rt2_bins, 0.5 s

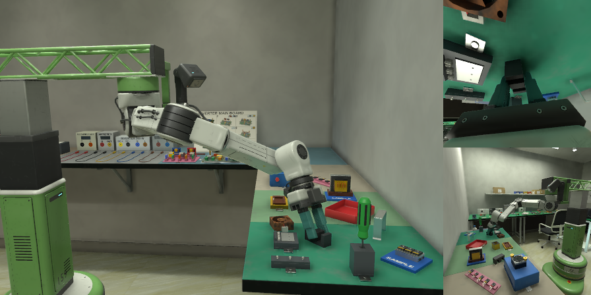R 895 -283 878, 27 -37 -89, 80 59 0, 34. Base. Camera 713 -1229 1275, -8 98 -16, 100 8 -2

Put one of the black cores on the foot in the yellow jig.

0 129 128 129 128 128 128 204 128 128 128
